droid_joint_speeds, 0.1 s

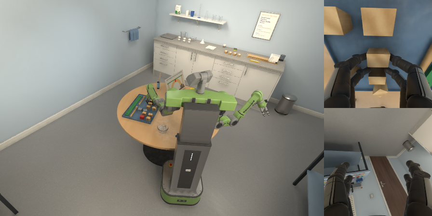R joints 70 9 65 79 128 138 67, 267 -711 343, 24 -66 -71, 94 -3 34, 126, tips 18 -74 147, 18 74 147, -18 74 147, -18 -74 147. L joints 24 36 29 34 42 -111 -93, 647 424 35, 17 -4 -99, 26 96 1, 41, tips 18 28 147, 18 -29 147, -18 -24 146, -18 24 146. Torso joints 609. Base. Camera -1130 284 1332, 79 0 -61, 4 -100 6

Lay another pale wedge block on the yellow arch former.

[0.00, 0.00, 0.00, 0.00, 0.00, 0.00, 0.00, 0.00, 0.000, 0.000, 0.000, 0.000, 0.000, 0.000, 0.000, 0.000, 0.000, 0.000, 0.000, 0.000, 0.00, -0.01, 0.02, 0.00, 0.01, -0.02, 0.02, 0.81, 0.000, -0.010, 0.001, 0.000, 0.013, -0.004, 0.000, 0.010, -0.002, 0.000, -0.010, -0.002, 0.000, 0.000, 0.000, 0.00]
